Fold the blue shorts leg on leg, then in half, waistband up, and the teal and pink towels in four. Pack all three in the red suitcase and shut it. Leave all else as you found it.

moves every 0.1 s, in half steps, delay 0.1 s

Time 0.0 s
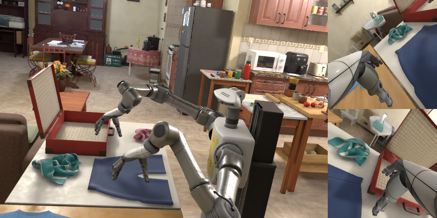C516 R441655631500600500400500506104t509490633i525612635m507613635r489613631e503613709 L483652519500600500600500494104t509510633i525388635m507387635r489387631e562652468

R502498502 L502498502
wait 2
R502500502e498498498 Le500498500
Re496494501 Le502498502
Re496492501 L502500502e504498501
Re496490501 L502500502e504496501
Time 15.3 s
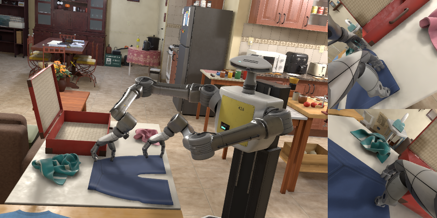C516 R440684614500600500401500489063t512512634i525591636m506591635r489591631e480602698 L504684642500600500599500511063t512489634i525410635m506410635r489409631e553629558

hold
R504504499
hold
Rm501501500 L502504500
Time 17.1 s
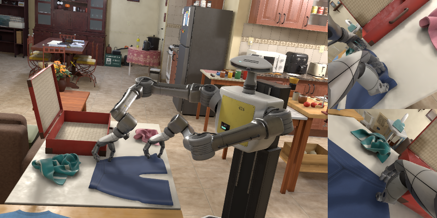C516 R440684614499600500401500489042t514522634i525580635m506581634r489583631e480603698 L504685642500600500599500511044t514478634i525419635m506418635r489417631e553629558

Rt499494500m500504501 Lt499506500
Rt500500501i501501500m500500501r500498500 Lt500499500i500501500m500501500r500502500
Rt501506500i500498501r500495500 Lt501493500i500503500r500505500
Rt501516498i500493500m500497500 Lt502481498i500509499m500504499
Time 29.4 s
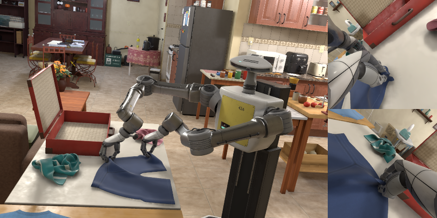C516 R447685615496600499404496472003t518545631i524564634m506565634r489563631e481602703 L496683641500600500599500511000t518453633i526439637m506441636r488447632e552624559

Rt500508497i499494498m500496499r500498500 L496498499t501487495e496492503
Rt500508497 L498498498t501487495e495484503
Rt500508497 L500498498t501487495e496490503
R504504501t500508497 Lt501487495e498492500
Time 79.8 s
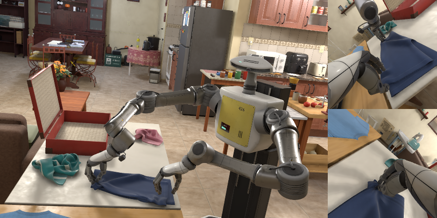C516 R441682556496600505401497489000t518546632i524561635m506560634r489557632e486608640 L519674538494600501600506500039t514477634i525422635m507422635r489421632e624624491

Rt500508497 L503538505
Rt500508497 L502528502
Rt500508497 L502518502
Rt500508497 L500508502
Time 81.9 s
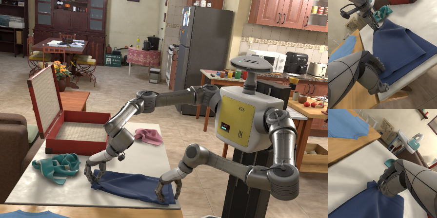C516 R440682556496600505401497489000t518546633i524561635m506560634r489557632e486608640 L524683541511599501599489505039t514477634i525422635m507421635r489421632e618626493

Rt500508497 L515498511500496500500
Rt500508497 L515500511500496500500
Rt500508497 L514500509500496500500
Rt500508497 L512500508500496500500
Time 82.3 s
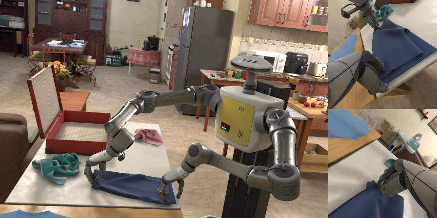C516 R440682556496600505401497489000t518546633i524561635m506560634r489557632e486608640 L526683543511599502599488509039t514477634i525421635m507422635r489421632e619626493

Rt500508497 L510500508
Rt500508497 L507500507500498498500
Rt500508497 L507500505m499501500
Rt500508497
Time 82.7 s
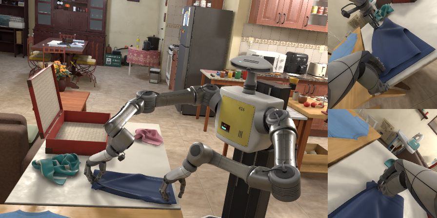C516 R440682556496600505401497489000t518546633i524561635m506560634r489557632e486608640 L528683544512599502599488511039t514477634i525421635m507422635r489421632e620627493

Rt500508497
Rt500508497 Li499502501
Rt500508497
Rt500507498i499493498 Li500502500m501501500
Rt500506498
R498498502t500505498i499494498m500499500 L502500502
Rt500502499i500496499m500500501r500501500
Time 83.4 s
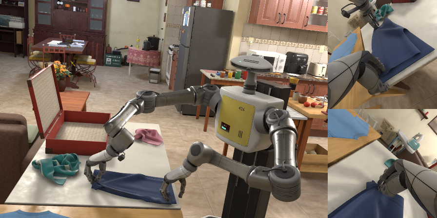C516 R440682556496600505401497489000t518546633i524561635m506560634r489557632e486608640 L528683544512599502599488511038t514477634i525422636m506422635r489421632e620627493

R498496502t499497501i500499500m500502501r500504500 Li500502499
Rt498490501i500505500m500506501r500509499 Lm500500499
R498496502t499494501i500502500m500502500r500505500
R500496502t499493500i500505500m500504500r500506500 Lm500499500
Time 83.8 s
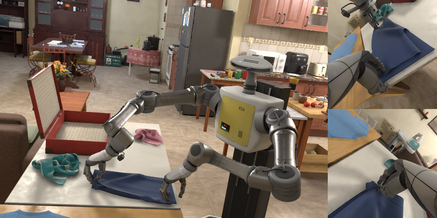C516 R440682556496600505401497489003t517542634i525561635m506562635r489561631e486608640 L528683544512599502599488511038t514477634i525423635m507423635r489421632e620627493

R502492502t500498500i500502500m500501500r500502500
R503486504t499495500i500505500m500505500r500505500 Li499500500
R501480506498500500500t500498500i500502500m500502500r500502500
R503478505t499495500i500505500m500505500r500505500
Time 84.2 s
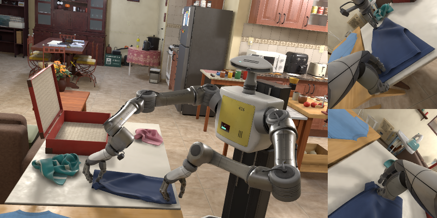C516 R440680556496600505401497489014t516535634i525566635m506566635r489566631e486607640 L528683544512599502599488511038t514477634i525423635m507422635r489421632e620627493

R506476507498500500500t500498500i500502500m500502500r500502500
R507478515496500501500t499495500i500505500m500505500r500505500 Li501499501m500499501
R509480523496500499500t500498500i500502500m500502500r500502500
R510486529496500499500t499495500i500505500m500505500r500505500
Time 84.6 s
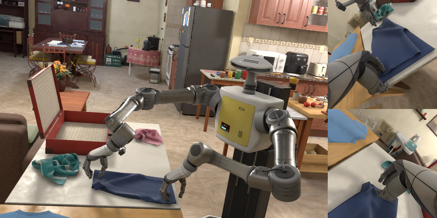C516 R440676558496600503401496489022t515531634i525570635m507570635r489571631e484604644 L528683544512599502599488511038t514477634i524422635m507422635r489421632e620627493

R510490531t500498500i500502500m500502500r500501500 Li500499500
R510492527498500498500t499495500i500505500m500505500r500504500 L500500502
R508494519t499493500i500507500m500507500r500506500
Rt499491500i500509500m500509500r500509500
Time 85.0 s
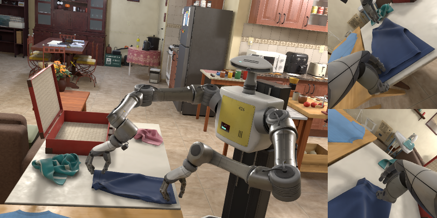C516 R442673563496600500401496489031t515527634i525574635m507574635r489575631e482602651 L528683544512599502599488511038t514477634i525422636m507422635r489421632e620627493

hold
hold
R500498502
hold
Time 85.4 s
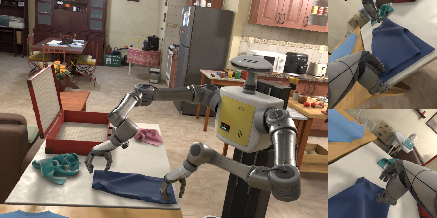C516 R442673564497600500401497489048t513519634i525583635m507583635r489583631e482602652 L528683544512599502599488511038t514477634i525422636m507422635r489421632e620627493

hold
R502506502500500498500
R502514502499500496500
R500522502501500494500
R500526502501500494500
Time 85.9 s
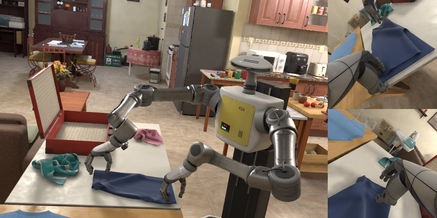C516 R443675565499600500401499489049t513518634i525583635m507583635r489583631e482603652 L528683544512599502599488511038t514477634i525422636m507422635r489421632e620627493

R502528502 Li501498500
R502528502500500498500 Lm500499500
R500526502
R500520502
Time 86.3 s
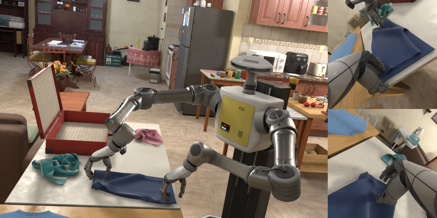C516 R443682565502600500401502489049t513518634i525583635m507583635r489583631e482607651 L528683544512599502599488511039t514477634i525421635m507422635r489421632e620627493

R502514502
R502510502 Li500499500
hold
hold
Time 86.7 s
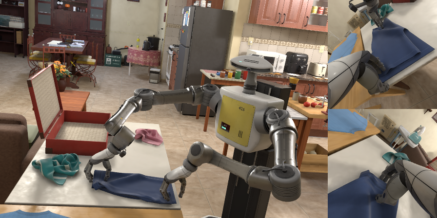C516 R443684565502600500401502489048t513519634i525583635m507583635r489583631e482609651 L528683544512599502599488511039t514477634i525421635m507421635r489421632e620627493

R502506502t500502500i500499500m500499500r500498500
R504506501t500505500i500498500r500496500 Li499500500
R507506503t501512499i500494500m500497500r500495500
Rt501519497i499490499m500495499
R504506501t501520496i499490498m500494499r500497500
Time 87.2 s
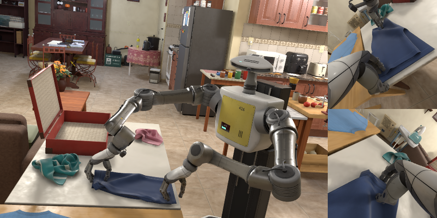C516 R443684565502600500401502489043t514522634i525581635m507582635r489580631e482609651 L528683544512599502599488511039t514477634i525421635m507421635r489421632e620627493

R504506501t501517496i499491498m500494499r500496500
Rt500513497i500493499m500494499r500495500 Li500501500m499500500
R503504504t500510497i500495499m500495499r500495500
R505504503t500509498i500495499m500495499r500496500
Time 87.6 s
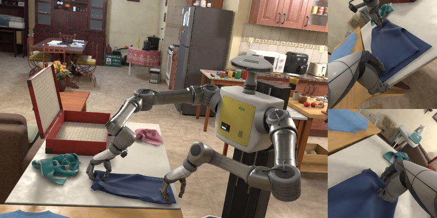C516 R444685565502600500401502489020t517537631i524570634m507575634r489575631e482609651 L528683544512599502599488511040t514477634i525421635m506421635r489421632e620627493

R505504503t500509498m500496500r500496500
R505502503t500508498i500495499 Li500502500m501501500
Rt500508498m500497500r500497500
R505504503t500508498i500494499m500496499r500497500
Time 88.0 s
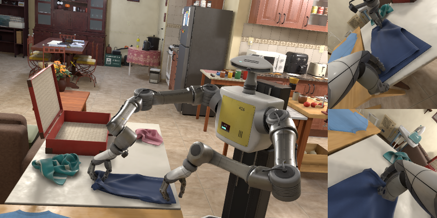C516 R445685565502600500401502489013t517541631i524568633m507571634r489571632e482609651 L528683544512599502599488511039t514477634i525421635m506421635r489421632e620627493

Rt500508498
R505504503t500508498i499494499r500497500
R507504503t500508498i499493499m500497500
Rt500508498m500497500r500497500
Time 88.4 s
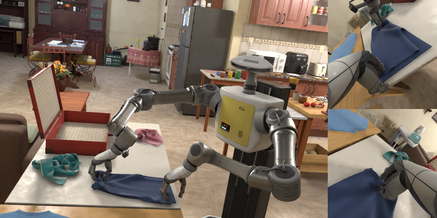C516 R446685565502600500401502489008t518543631i524566634m507569634r489568632e482609652 L528683544512599502599488511039t514477634i525422636m507422635r489421632e620627493

R505504503t500508497i500493498m500496499
R507504503t500508497i500492498m500496499r500497499
R507504503t500508497
R507504503t500508497
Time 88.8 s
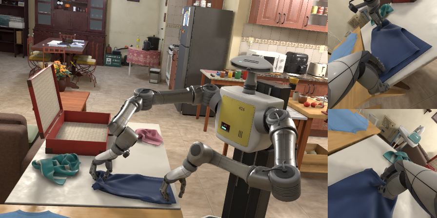C516 R446685565501600500401501489005t518545631i525566634m507567634r489566632e482608652 L528683544512599502599488511039t514477634i525422635m507422635r489421632e620627493

R507504503t500509497m499496499r500498500 Li501501499
R507504503t500509497
R507504503t500509497i499492497
R507506503t500509497r500498500 Lm500499500
